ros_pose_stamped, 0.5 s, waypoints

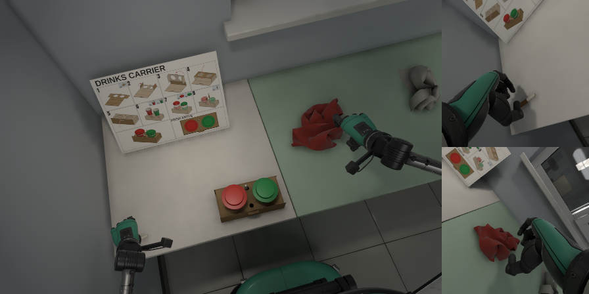R 528 -219 177, 27 -11 -96, 94 25 24, 31, tips 16 15 107, 16 78 108, 6 43 74, -10 40 66, -21 39 60. L 420 497 40, -1 20 -98, -99 -11 -1, 11, tips 17 -29 106, 18 -66 108, 6 -43 74, -10 -40 66, -21 -39 59. Base. Camera 189 211 1035, 42 -6 -90, -25 -97 -5
right_pose: {position: {x: 0.5282, y: -0.2187, z: 0.1766}, orientation: {x: 0.612, y: 0.777, z: 0.044, w: 0.142}}
right_gripper: {position: 0.0306}
right_thumb: {thumb_x: 0.0161, thumb_y: 0.0153, thumb_z: 0.1073}
right_index: {index_x: 0.0160, index_y: 0.0783, index_z: 0.1078}
right_middle: {middle_x: 0.0062, middle_y: 0.0434, middle_z: 0.0742}
right_ring: {ring_x: -0.0100, ring_y: 0.0401, ring_z: 0.0661}
right_little: {little_x: -0.0215, little_y: 0.0392, little_z: 0.0596}
left_pose: {position: {x: 0.4203, y: 0.4968, z: 0.0396}, orientation: {x: -0.743, y: 0.661, z: 0.071, w: 0.072}}
left_gripper: {position: 0.0108}
left_thumb: {thumb_x: 0.0172, thumb_y: -0.0286, thumb_z: 0.1064}
left_index: {index_x: 0.0175, index_y: -0.0656, index_z: 0.1081}
left_middle: {middle_x: 0.0060, middle_y: -0.0432, middle_z: 0.0743}
left_ring: {ring_x: -0.0098, ring_y: -0.0404, ring_z: 0.0662}
left_little: {little_x: -0.0211, little_y: -0.0394, little_z: 0.0594}
base: {forward: 0.0000, left: 0.0000, turn_left: 0.000}

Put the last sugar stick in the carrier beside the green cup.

right_pose: {position: {x: 0.5282, y: -0.2189, z: 0.1767}, orientation: {x: 0.612, y: 0.778, z: 0.043, w: 0.136}}
right_gripper: {position: 0.0304}
right_thumb: {thumb_x: 0.0160, thumb_y: 0.0154, thumb_z: 0.1073}
right_index: {index_x: 0.0161, index_y: 0.0782, index_z: 0.1078}
right_middle: {middle_x: 0.0062, middle_y: 0.0433, middle_z: 0.0742}
right_ring: {ring_x: -0.0101, ring_y: 0.0401, ring_z: 0.0661}
right_little: {little_x: -0.0212, little_y: 0.0392, little_z: 0.0597}
left_pose: {position: {x: 0.4160, y: 0.5232, z: 0.0192}, orientation: {x: -0.745, y: 0.660, z: 0.072, w: 0.073}}
left_gripper: {position: 0.0105}
left_thumb: {thumb_x: 0.0172, thumb_y: -0.0284, thumb_z: 0.1064}
left_index: {index_x: 0.0170, index_y: -0.0654, index_z: 0.1079}
left_middle: {middle_x: 0.0059, middle_y: -0.0434, middle_z: 0.0738}
left_ring: {ring_x: -0.0099, ring_y: -0.0404, ring_z: 0.0659}
left_little: {little_x: -0.0209, little_y: -0.0395, little_z: 0.0592}
base: {forward: -0.0003, left: 0.0004, turn_left: 0.000}
